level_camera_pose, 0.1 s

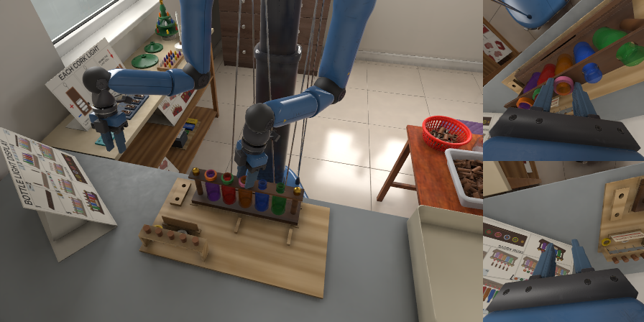R -424 658 672, -5 98 -20, 97 0 -26, 33. L -6 698 564, -18 98 -10, 50 0 -87, 38. Base. Camera 855, -2 74 67, 100 3 0
R394665418495598480597500474033 L498674391482598490550500413038 B500500500

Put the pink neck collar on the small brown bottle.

L499675391482598490550500413000
